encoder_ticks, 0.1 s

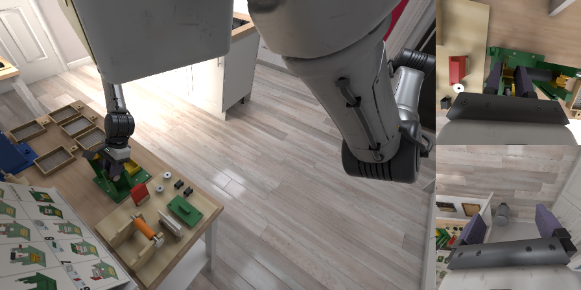R joints 34 20 -29 77 -145 96 -10, 575 -235 314, 3 7 -100, 52 -85 -4, 94. L joints -4 43 -102 102 18 -49 -76, -143 187 110, -45 -14 -88, -29 96 0, 29. Torso joints 691. Base. Camera -111 -393 721, 41 56 -72, 82 -57 3
2433,2280,1719,2921,399,3144,1940,94,2008,2538,886,3209,2255,1487,1186,29,691,0,0,2048

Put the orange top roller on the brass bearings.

2433,2279,1719,2921,399,3144,1940,94,2007,2545,886,3224,2251,1478,1190,25,691,0,0,2048
